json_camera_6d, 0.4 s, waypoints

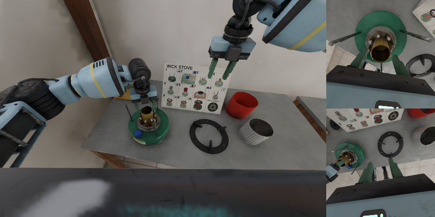R 206 -126 410, 0 64 77, 99 10 -9, 44. L -86 -2 553, 0 64 77, 97 -18 15, 70. Base. Camera 619, 0 -64 -77
{"right": {"position": [0.206, -0.126, 0.410], "rotation": [0.133, -0.764, 0.631, 0.991, 0.102, -0.085], "gripper": 0.044}, "left": {"position": [-0.086, -0.002, 0.553], "rotation": [-0.237, -0.744, 0.625, 0.972, -0.179, 0.155], "gripper": 0.070}, "base": [0.000, 0.000, 0.000]}

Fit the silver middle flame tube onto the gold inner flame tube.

{"right": {"position": [0.330, -0.049, 0.489], "rotation": [0.392, -0.708, 0.588, 0.920, 0.303, -0.249], "gripper": 0.024}, "left": {"position": [-0.191, -0.001, 0.482], "rotation": [-0.238, -0.743, 0.626, 0.971, -0.179, 0.157], "gripper": 0.070}, "base": [0.000, 0.000, 0.000]}
